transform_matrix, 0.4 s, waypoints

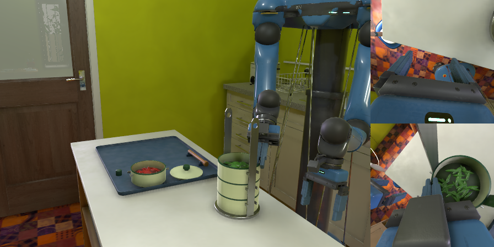R 613 69 162, 64 26 -72, 37 -93 0, 6. L 570 245 61, 16 -1 -99, -32 -95 -4, 94. Base. Camera 1426 502 533, -72 -65 -27, -67 74 0
right matrix: 0.672 0.369 0.642 0.613 0.265 -0.929 0.257 0.069 0.691 -0.003 -0.722 0.162; gripper: 0.006
left matrix: 0.934 -0.319 0.164 0.570 -0.321 -0.947 -0.012 0.245 0.159 -0.041 -0.986 0.061; gripper: 0.094
base: 0.000 0.000 0.000

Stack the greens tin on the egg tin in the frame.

right matrix: 0.668 0.377 0.641 0.613 0.265 -0.926 0.268 0.069 0.695 -0.009 -0.719 0.162; gripper: 0.018
base: 0.000 -0.001 0.000
